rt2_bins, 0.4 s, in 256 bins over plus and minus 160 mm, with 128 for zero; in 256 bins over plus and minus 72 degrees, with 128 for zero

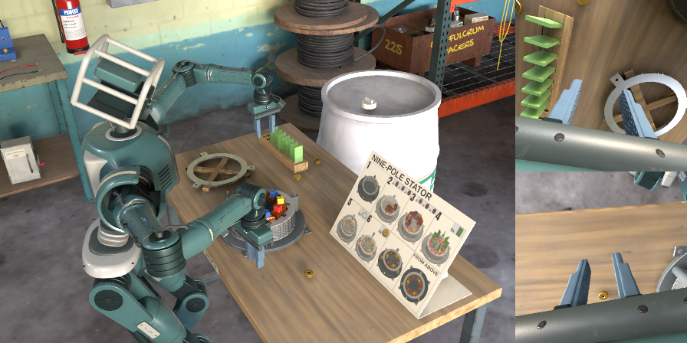R 361 -301 133, 1 0 -100, -49 87 0, 30. L 473 346 174, 0 -1 -100, -89 -45 1, 50. Base. Camera 279 -1450 1130, 7 85 -53, 99 -12 -5

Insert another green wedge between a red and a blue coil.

0 128 128 128 128 128 128 186 153 211 114 128 128 122 139 128 128 128
